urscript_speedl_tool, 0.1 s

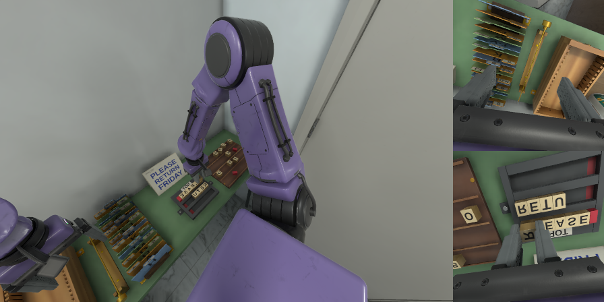R -121 568 384, 0 100 1, -65 0 -76, 23. L -344 420 66, 0 100 0, -53 0 -85, 94. Base. Head -58 46. Camera 632, 0 72 69, 100 0 0

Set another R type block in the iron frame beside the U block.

speedl(in_tool([0.047, 0.066, -0.001, 0.00, 0.04, 1.46]), a=5) # right
rq_move(220) # right
speedl(in_tool([0.000, 0.000, 0.000, 0.00, 0.00, 0.00]), a=5) # left
rq_move(0) # left
set_base([0.000, 0.000, 0.00])
set_head([0.00, 0.00])
